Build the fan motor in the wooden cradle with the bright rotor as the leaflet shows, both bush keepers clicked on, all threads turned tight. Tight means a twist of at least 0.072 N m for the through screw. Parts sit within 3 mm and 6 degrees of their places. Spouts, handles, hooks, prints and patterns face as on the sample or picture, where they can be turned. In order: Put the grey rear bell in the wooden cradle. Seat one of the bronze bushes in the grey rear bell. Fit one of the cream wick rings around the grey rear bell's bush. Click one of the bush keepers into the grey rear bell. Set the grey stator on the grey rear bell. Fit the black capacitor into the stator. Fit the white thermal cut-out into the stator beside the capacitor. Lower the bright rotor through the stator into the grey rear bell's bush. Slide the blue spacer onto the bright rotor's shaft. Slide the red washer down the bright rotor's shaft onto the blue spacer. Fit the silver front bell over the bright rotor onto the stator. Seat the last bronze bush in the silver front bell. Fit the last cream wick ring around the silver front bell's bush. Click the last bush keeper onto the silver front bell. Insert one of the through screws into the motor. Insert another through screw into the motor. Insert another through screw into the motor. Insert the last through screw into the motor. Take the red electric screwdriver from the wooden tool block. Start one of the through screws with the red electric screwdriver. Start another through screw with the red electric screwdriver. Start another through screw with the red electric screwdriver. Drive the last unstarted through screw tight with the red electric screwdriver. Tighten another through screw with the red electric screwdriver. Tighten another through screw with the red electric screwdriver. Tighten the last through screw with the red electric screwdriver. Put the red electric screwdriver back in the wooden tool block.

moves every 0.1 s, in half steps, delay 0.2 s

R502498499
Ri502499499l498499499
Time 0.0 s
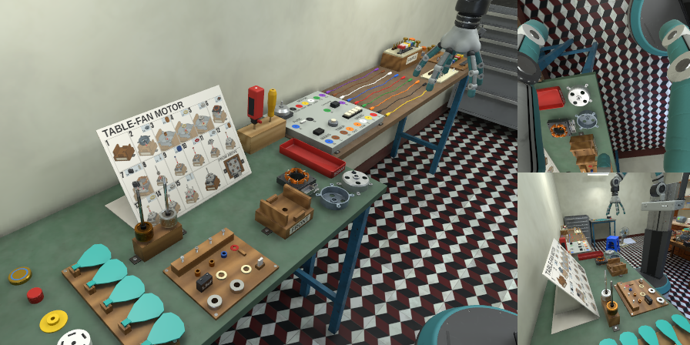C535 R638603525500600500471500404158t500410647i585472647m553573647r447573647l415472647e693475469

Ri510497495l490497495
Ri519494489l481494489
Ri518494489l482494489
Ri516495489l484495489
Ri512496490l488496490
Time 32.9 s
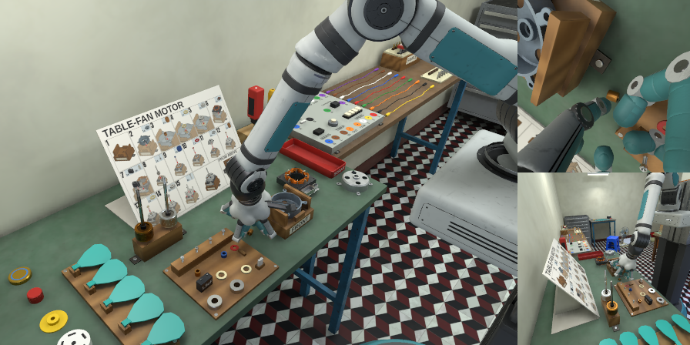C535 R502677452509591540409524465020t500499646i525492608m515522609r484521609l474492608e548532421

hold
R502502501489502503500
R501506503478504506500
R500506507472506509500
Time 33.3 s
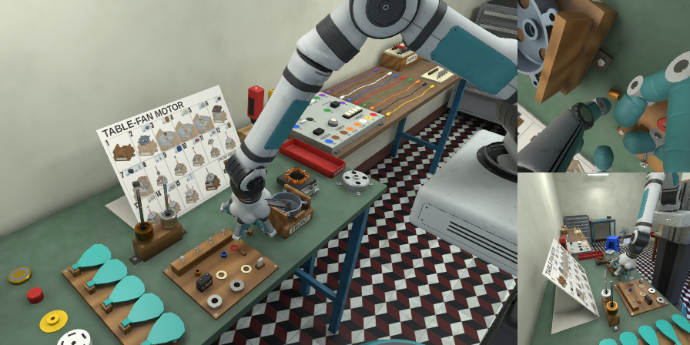C535 R502677452509592539409524465020t500499646i525492608m515522609r484521609l474492608e549532421

R499508506469506509500
R499508506469504509500
R497508505469504509500
R500508504473504507500
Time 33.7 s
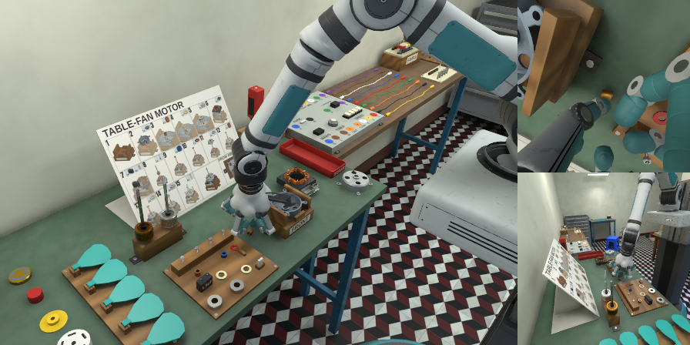C535 R501679452505598519407511465020t500499646i525492608m515522609r484521609l474492608e550531428

R500506504478504506500
R501502503486502503500
hold
hold
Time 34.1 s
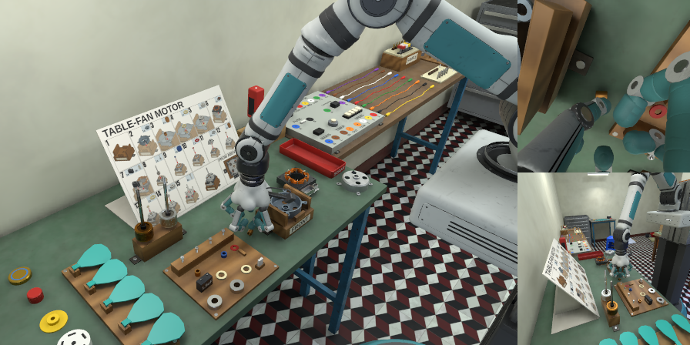C535 R500681453500600501406501467020t500499646i525492608m515522609r484521609l474492608e552532435

hold
R503504499
R500510500
R500512500
R503510499
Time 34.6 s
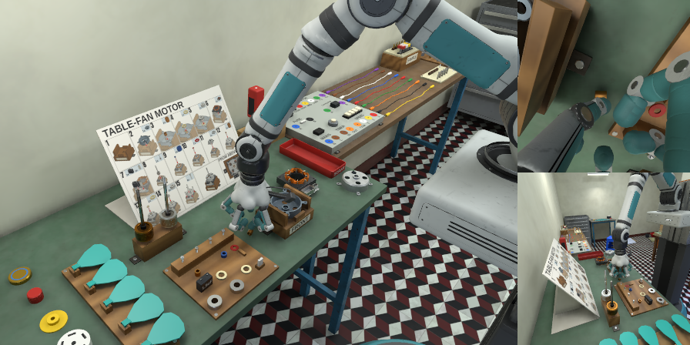C535 R500681453500600500406500467020t500499646i525492608m515522609r484521609l474492608e552532436

R502506497
R501504491t500500501
R497504489t500500501
R498504487t500498502
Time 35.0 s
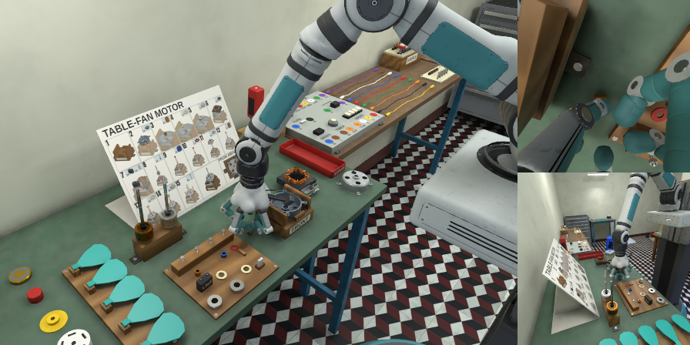C535 R500683453500600500406500467020t500501646i525492608m515522609r484521609l474492608e551534436

R500502488
R500500488t500497502
R499498490t500498501
R498496492t500499500
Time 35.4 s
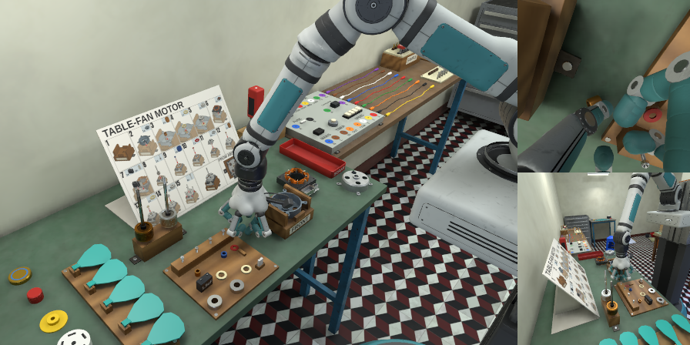C535 R499684450500600500406500467021t500502646i525492608m515522609r484521609l474492608e550534435

R499486495
R501476498
R503472499
R504476500
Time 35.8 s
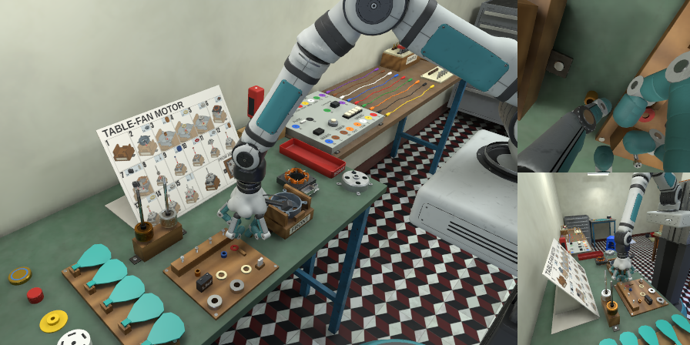C535 R498683449500600500406500467019t500500647i525492608m515522609r484521609l474492608e550534434

R503484499
hold
hold
R502498501
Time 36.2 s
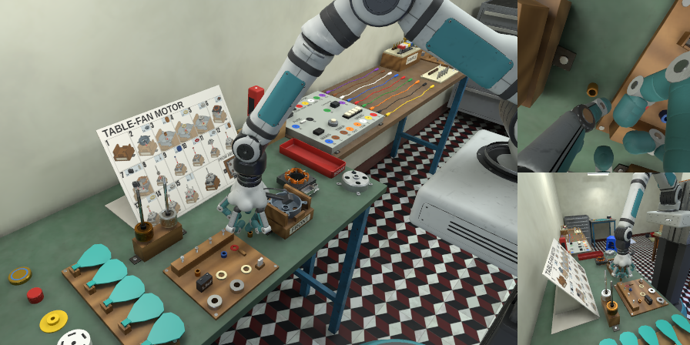C535 R499679448500600500406500467020t500500647i525492608m515522609r484521609l474492608e552530433

R502494501499502502500
R501480503499508502500
R501464505502514501500
R499448509502520501500
R499442509500522500500
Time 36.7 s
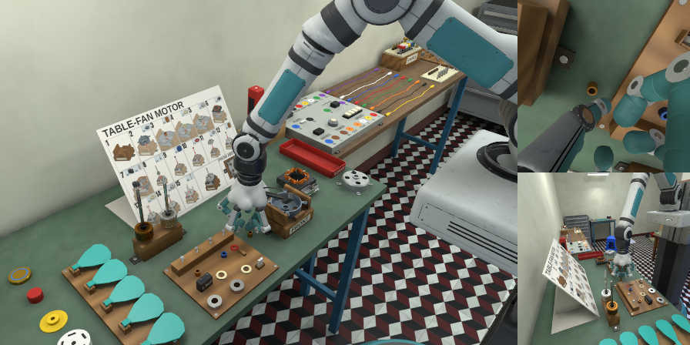C535 R498677449500600499405500469020t500500647i525492608m515522609r484521609l474492608e553529433

R500448507498520499500
R501462505500516500500
R501480503
R502492501
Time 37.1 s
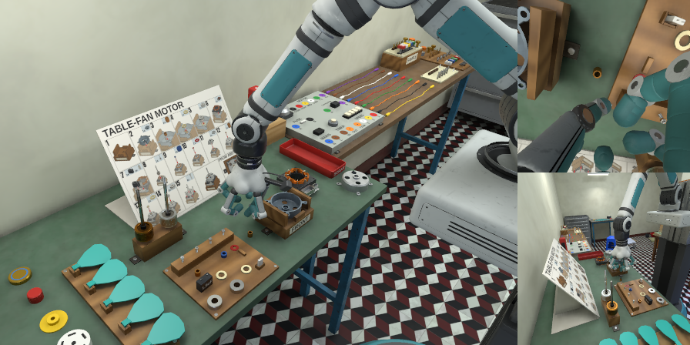C535 R498666450500600500401499484020t500500647i525492608m515522609r484521609l474492608e557522433

hold
hold
Rt500496502i502500505m501501504r499501504l499500505
Rt500480507i516495524m506508521r494508521l484495525
Rt500445510i547485536m520527537r480527537l451484536
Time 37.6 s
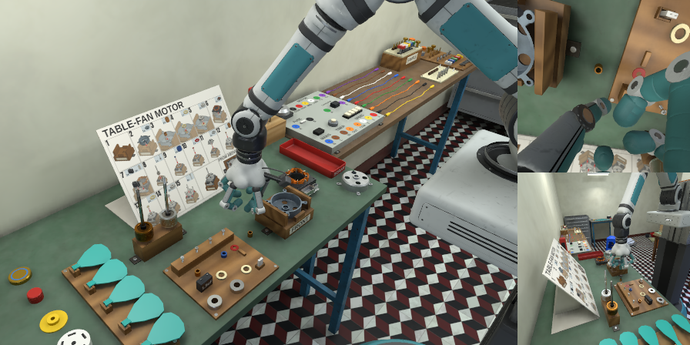C535 R498664451499600500401499487020t500500647i525492608m515522609r484522609l474492608e558521432

Rt500423501i577475520m530541534r471541534l427476523
Rt500431493m532543518r469543518l433478502
Rt500459490i542486489l459487489
Rt500483493i517494490l482494490
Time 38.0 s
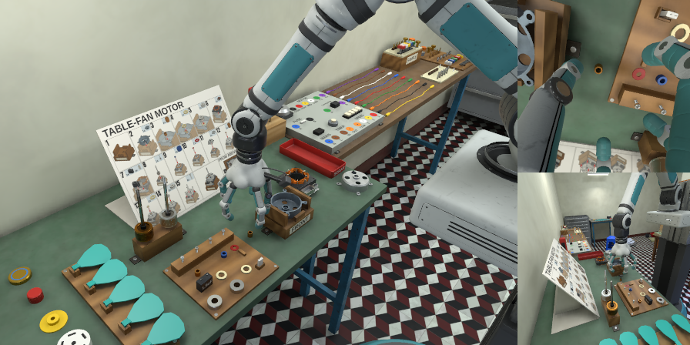C535 R498664451499600500401499487110t500438656i581474645m538552647r463551647l420474645e558521432

Rm503505499r496505499
Rt500497498i506498495l494498495
Rt500498500i505499496l496499496
Rt500509500i504499497m498497500r502497500
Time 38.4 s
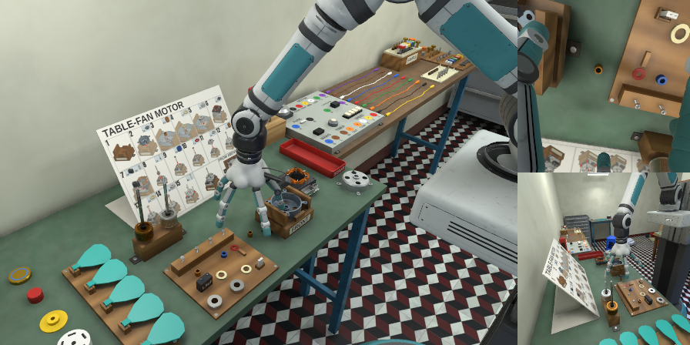C535 R498664451499600500401499487158t500411647i608465633m553572647r447572647l391465633e558521432

R503500502t500513501m496494500r505494500
R503502502t500512500m494492500r506492500
R503502502t500509499m494492499r506492499
R504502500t500506499m494492499r506492499
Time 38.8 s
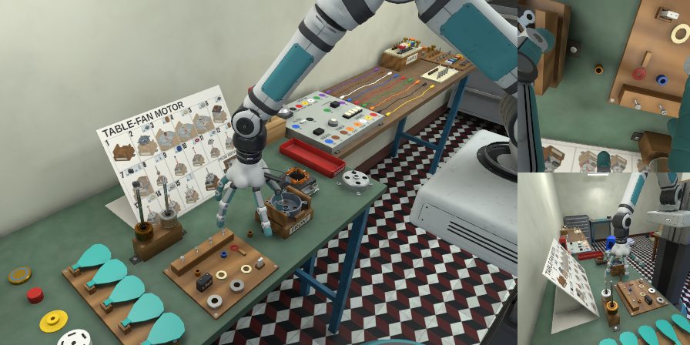C535 R498664451499600500401499487150t500420647i613463629m550568647r450568647l388464629e558521432

R504502500t500505500m494492500r506492500
Rt500504500m494491500r506491500
R503502502t500505500m493491500r507491500
Rt500506500m493491500r507491500
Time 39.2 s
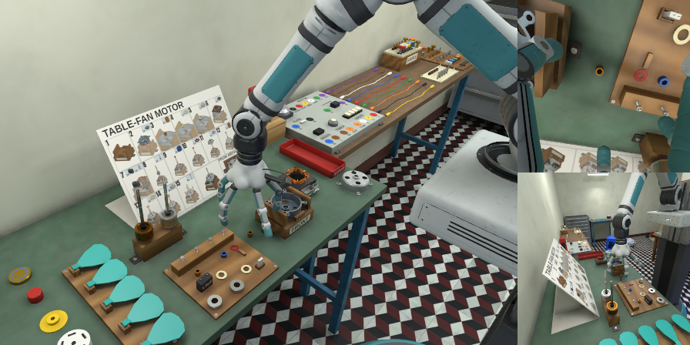C535 R498665451499600500401499487129t500427647i613463629m543558647r458558647l388464629e558521433

R503502502t500507500m493491500r507491500
R502502501t500508500m493491500r507491500
R503504502t500508500m493490500r507490500
R503506502t500508500m493490500r507490500
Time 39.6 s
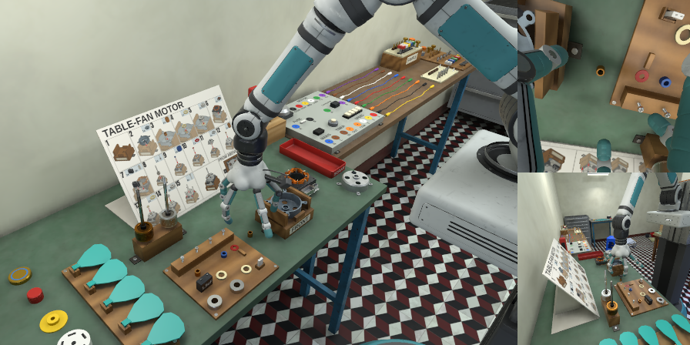C535 R498666451499600500401500487106t500435647i613463629m535548647r466548647l388464629e558522433

R504506500t500508500m493490500r507490500
R503506499t500509500m493490500r507490500
R503508499t500510500m493490500r507490500
R503508502t500510500m493490500r507490500
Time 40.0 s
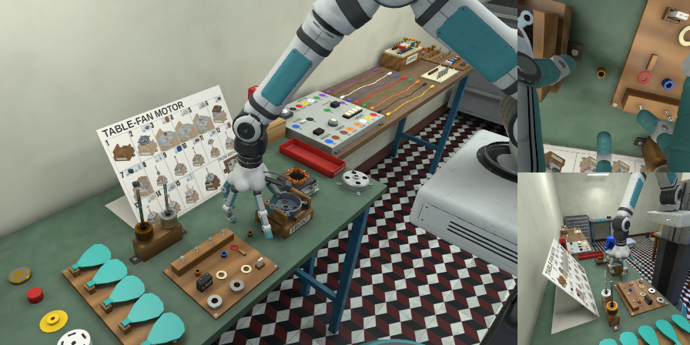C535 R498668452499600500401499487081t500445647i613463629m527537647r474537647l388464629e557523433

R503508502t500511500m493490500r507490500
R504508500t500511500m493490500r507490500
R504510500t500512500m493490500r507490500
R504508500t500511500m493491500r507491500
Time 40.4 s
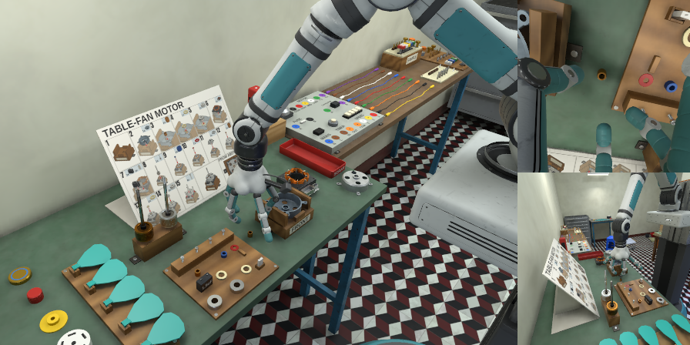C535 R498670452499600500401499487055t500457647i613463629m519526647r482526647l388464629e556524434

R502508501t500511500m496495499r504495499
R502508501t500511500m497496499r503496499
R504508500t500512500
R504508500t500501499m498497499r502497499l500500501
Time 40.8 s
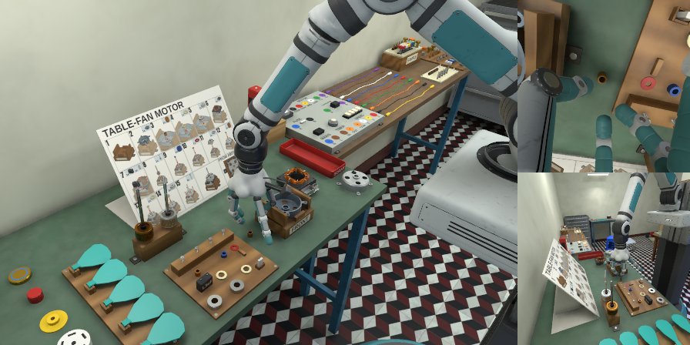C535 R499672452499600500401499487031t500471647i613463629m512517647r488517647l388464629e555526434

R504508500t500503498i498501502m497495498r503495498l502500502
R503506502t500502500i499500500m500500501r500500501l500499500
Rt500503500m500500499r500500499l501500500
Rt500505498i498500501m498498498r501498498l503501502
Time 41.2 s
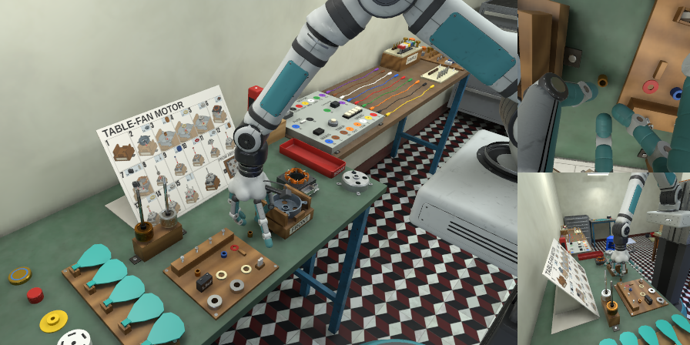C535 R499674452499600500401500487021t500477646i612464630m510513645r491513645l388464630e554527434

R503498499t500500501i502499499m501501500r499501500l499500499
Rt500499500l498500499
R505508499t500502499i499500501m500499500r501499500l500500501
R509524496498502499500t500508496i494502505m496495497r504495497l505502504
R509536496t500510495m495493496r505493496l506502505
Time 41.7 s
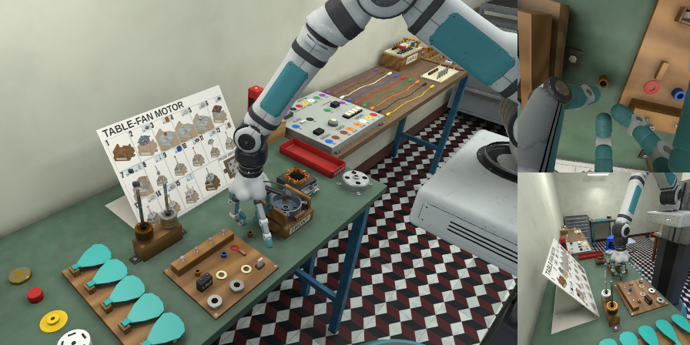C535 R499675452499600500401499487019t500480646i613463629m510513645r490513645l388463629e554528435

R507540497500500500500t500507497i494502505m496495497l506502505
R505534499i494502505l506502505
R504524500t500493505i506498495m504507504r496507504l494498495
R502514501t500492505m504507504
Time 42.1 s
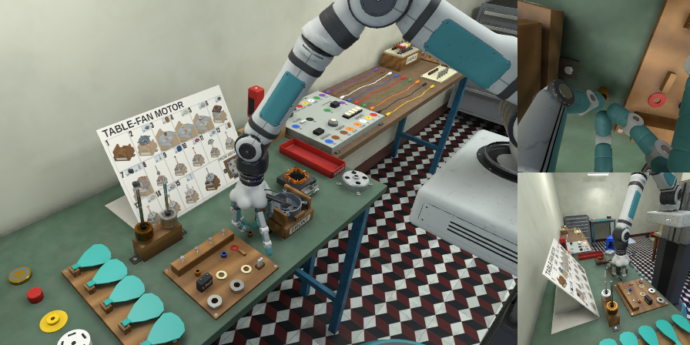C535 R500682452500600500401500488006t500489641i607465634m507508643r493508643l393465634e552532435

Rt500492505
R503500499m502503502l497499497
Ri501500499
Rm500501500
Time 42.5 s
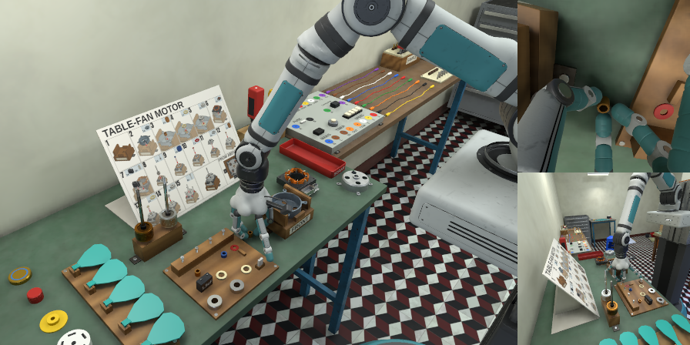C535 R500686452500600500401500488019t500482646i612463630m510514646r490514646l388464630e550535436

Rt500504500m498497500r502497500
Rt500506500m497495500r503496500
Rt500506500r503496500
Rt500506500m496495500r503496500
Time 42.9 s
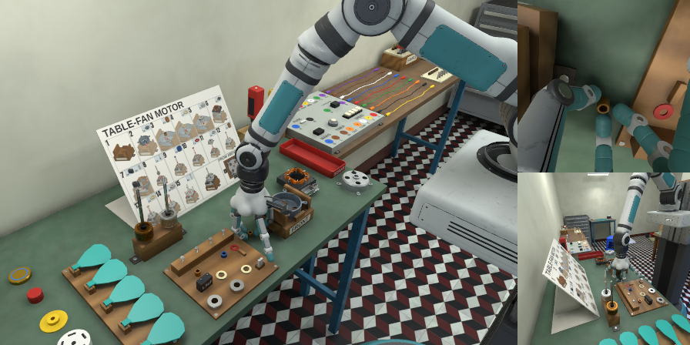C535 R500686451500600500401500488019t500483647i613463629m510514647r490514647l387463629e550535436

Rt500506500m496495500r503496500
Rt500502499m498498499r501499499
Rt500506496i498501502m496495496r503496497l502501502
Rt500510493i494502505m494493493r505493494l506502505
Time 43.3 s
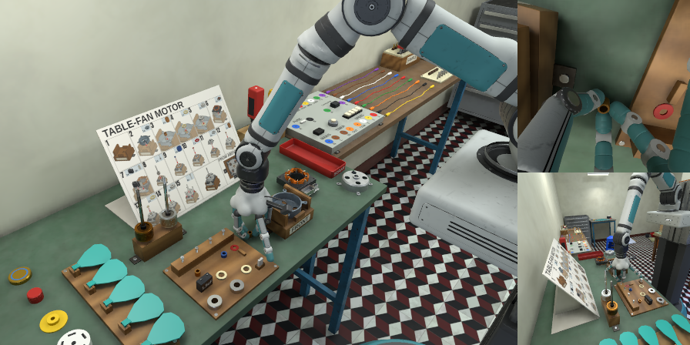C535 R500686451500600500401500488010t500488648i613463629m508510649r492511648l387463629e550535436

Rt500512492m494491493r507491494
Rt500511493i494502505l506502505
Ri494502505l506502505
Rt500510494i494502505l506502505
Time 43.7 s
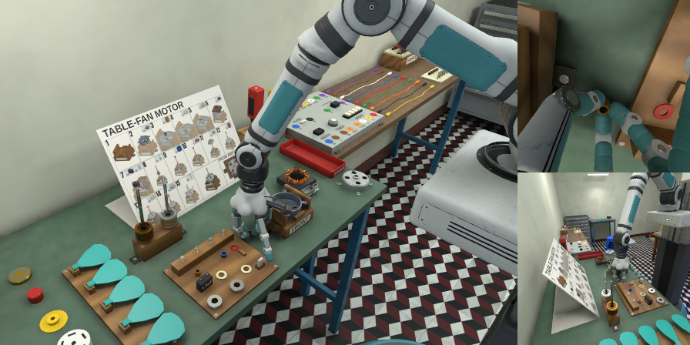C535 R500686451500600500401500488008t500489646i608465633m507510647r492510647l392465633e550535436

Ri494502504r506492494l506502504
Ri494502504l506502504
Ri494502504m493492494l506502504
R502486501i493502504r506493495l507502504
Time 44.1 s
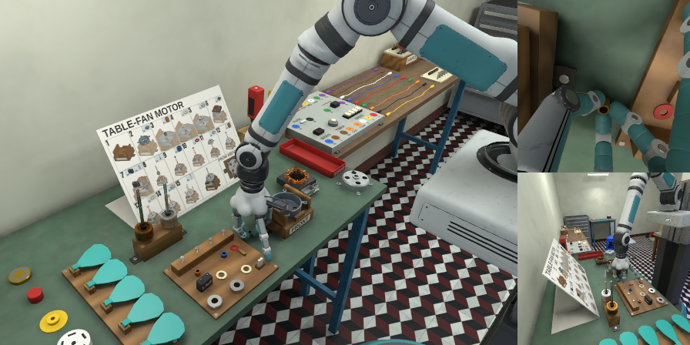C535 R500686451500600500401500488008t500488646i601467639m508509647r492510646l399467639e550535436

R502466501i493502504l507502504
R509442505500502500500
R522426513500506500500i495502502m494492495l505502502
R537422527500510500500
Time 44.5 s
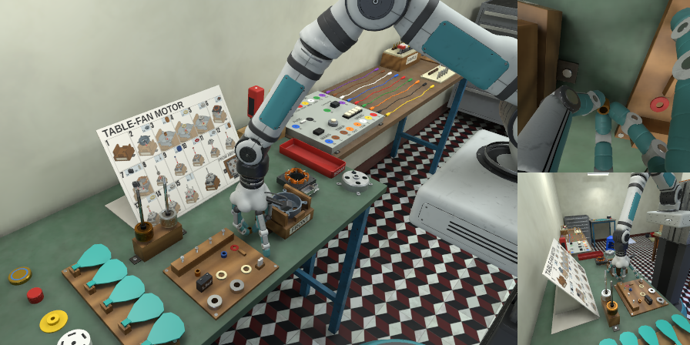C535 R500681452500600500401500488008t500488646i594470643m507510646r492510646l406469643e551533436

R552428538500516500500
R562444544500520500500
R570462551500520500500
R571490552500520500500
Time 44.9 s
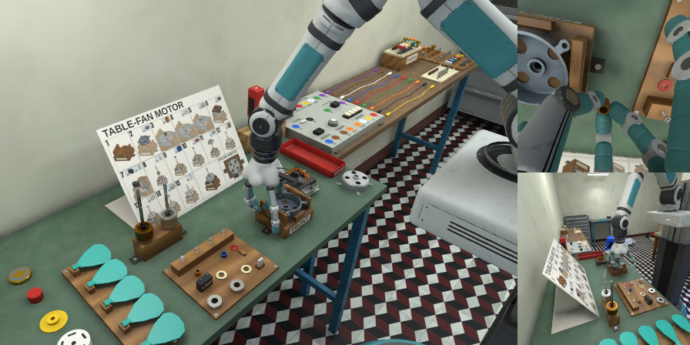C535 R509666458499600500400499497008t500488646i589471645m507510647r492510646l411471645e561520437

R568518550501518498500
R551536535501512498500
R525540517
R507530504
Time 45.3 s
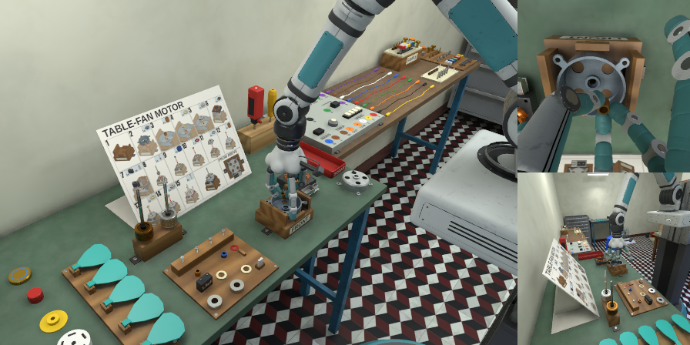C535 R523666469500600500401500511008t500488646i589471645m507510647r492510646l411471645e568515443

R503514499500500500500
hold
hold
hold
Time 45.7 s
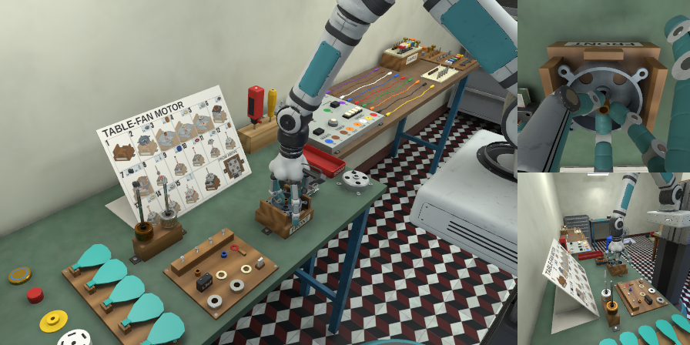C535 R525671470500600500401500512008t500488646i589471645m507510647r492510646l411471645e566519446

R499502502493500491500
R498508503484500484500
R500512504480500479500
R501510503481500482500
R502506501488500488500i500500501m493492494r507493495l500500501
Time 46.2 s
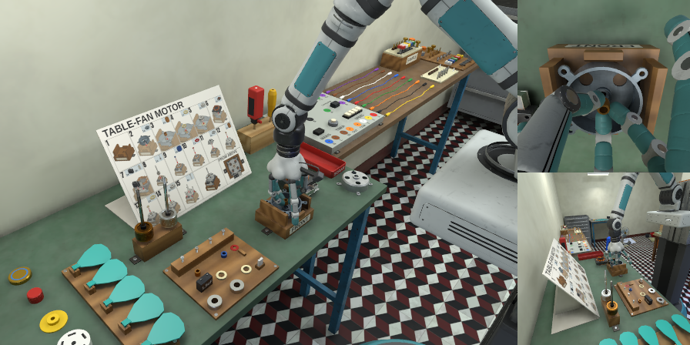C535 R524672470506600495401507512008t500488646i589471645m507510647r492510646l411471645e565521448

R503504502
R502504501
R501502503
R498500503
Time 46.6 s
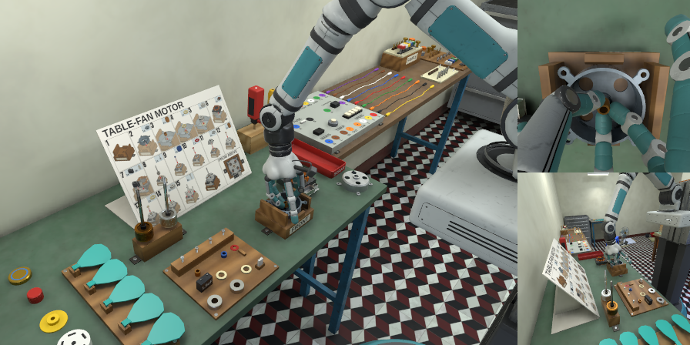C535 R524674470515598486402517511008t500488646i590471645m507510647r493510646l410471645e562527451

R498500503502500501500
R502500501508500510500
R503500499515500518500
R505500499518500520500
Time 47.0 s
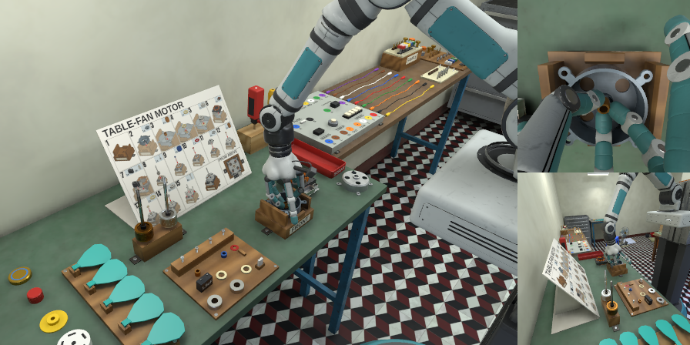C535 R524675470515598486402517511008t500488647i589471645m508509646r493509646l410471645e562527451

R508500495519500518500
R508500495512500512500
R504500498
hold
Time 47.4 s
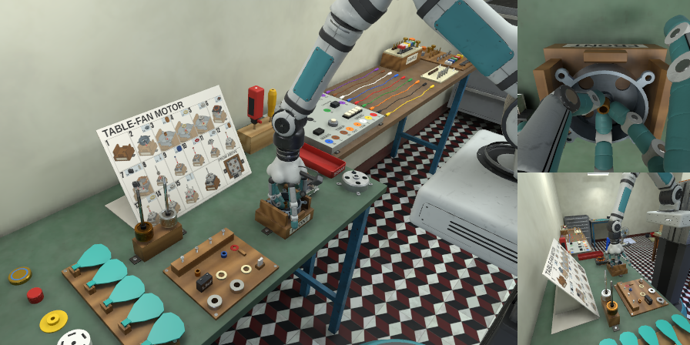C535 R524675470502600498401502512008t500488646i589471646m507509646r493510646l410471645e564522448

hold
Rt500508496m495495496r505495497
Rt500503499m498498499r502498499
Rt500499500m500501500r500501500
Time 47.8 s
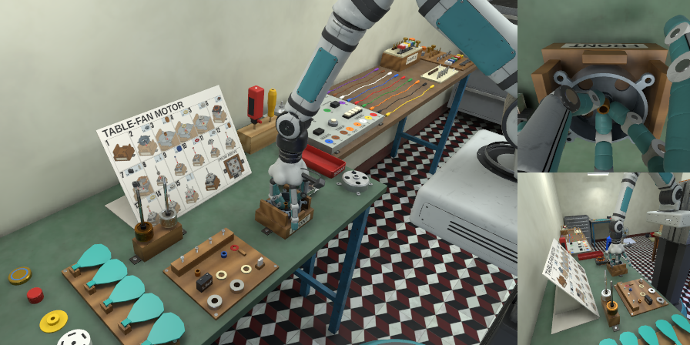C535 R524675470500600500401500512008t500488647i589471645m508509646r493510646l410471645e564522447

hold
Rt500500499m500501500r499501500
Rt500500499r499502500
Rt500498499m502503499r498503500
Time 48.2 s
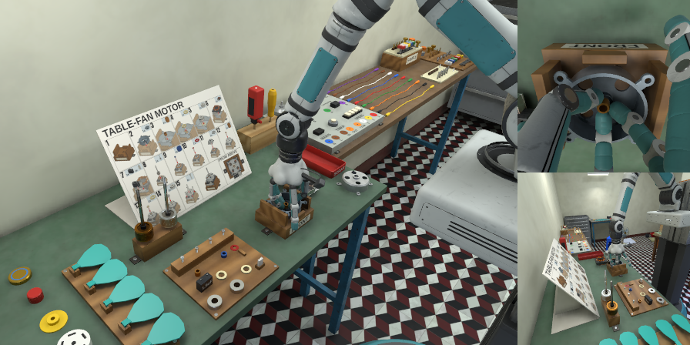C535 R524675470500600500401500512011t500486647i589471646m509510647r493510646l410471645e564522447

Rt500497499r498504500
Rt500498500r499502500
Ri510497495l490497495
Rm501501501r499500501
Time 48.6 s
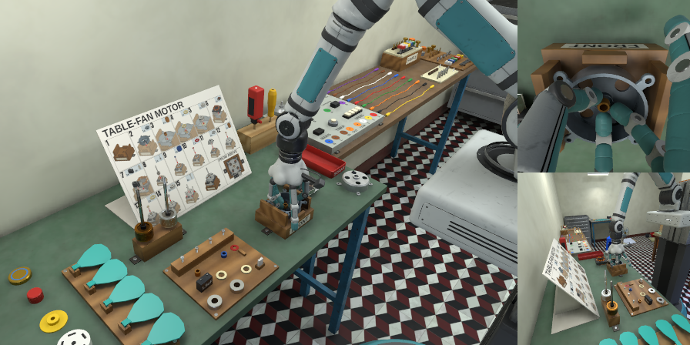C535 R524675470500600500401500512016t500484646i589471646m510512646r491513646l410471645e564522447

hold
Ri503499498m500501501l497499498
Ri503499498l497499498
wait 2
R501476498t500498500i502499498m501502501r499501500l498499498
R498454492t500495500i504498497m504506501r497505500l496499497
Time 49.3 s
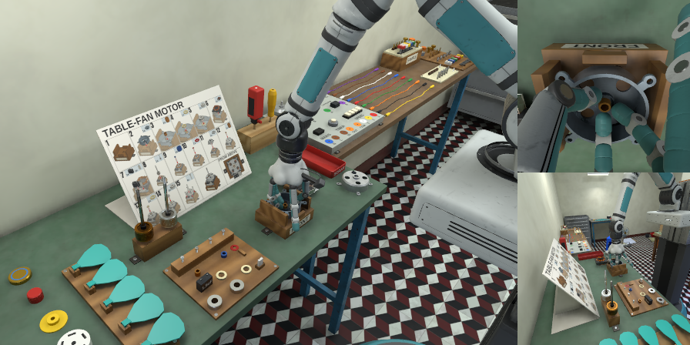C535 R524675470500600500401500512017t500483647i601468640m510513646r490513646l399468640e564522447

R484446465500506500500t500493500m504506500r496506500l496498496
R470456438500514500500i511496490l489496490
R457468420500518500500i509497492
R454480414500520500500
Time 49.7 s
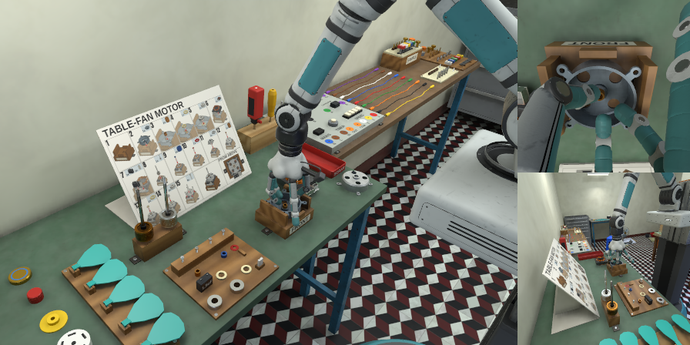C535 R523668467500600500401500514025t500479647i602467638m513517647r488516646l398467638e567516443

R455492412499520502500i506498495l493498494
R455502412499520502500l493498494
R454516414500520500500l494498494
R455526415500520500500i504499496l497499497
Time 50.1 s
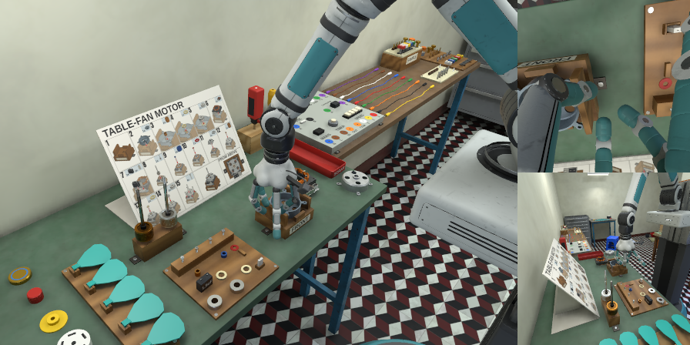C535 R513664449500600500404500528032t500476647i608465634m514519647r486519646l392465634e564514432

R459532420499518502500
R461532428499518502500l497499497
R471526443499514502500i503499497l497499497
R480518460499510502500
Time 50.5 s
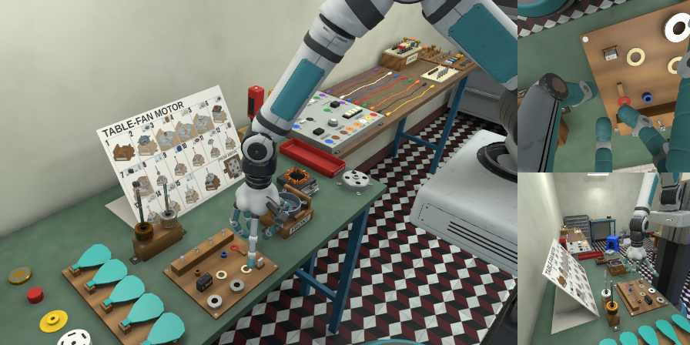C535 R503669431500600501409500542032t500476647i611464631m514519647r486519647l389464631e557520422

R491508480
hold
R503498499
hold
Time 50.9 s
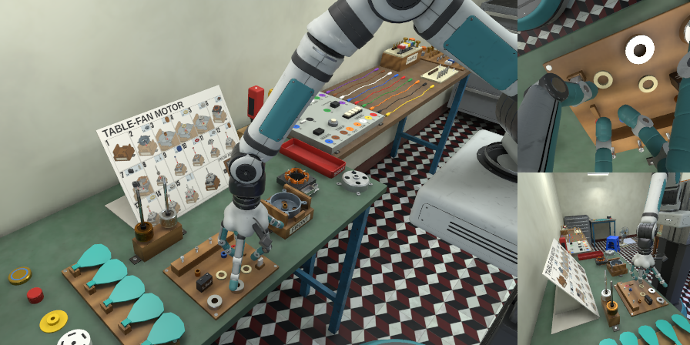C535 R497673421500600501413500549032t500476647i611464631m514519647r486519647l388464630e552525417

R503500499
R507514497
R510530492
R509540493
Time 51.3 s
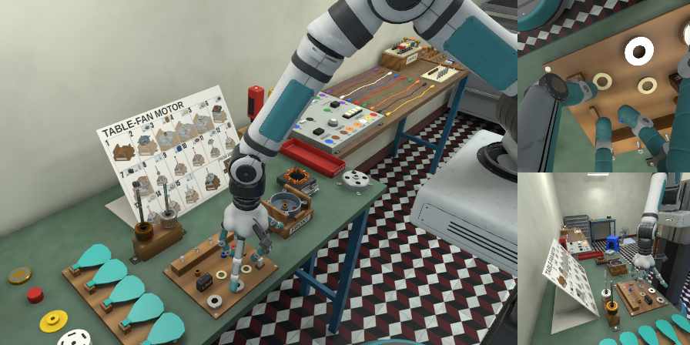C535 R497674421500600500413500549032t500476647i611464630m514519647r486519647l388464630e552525417

R505538496
R503530499
R503518499
R504508500
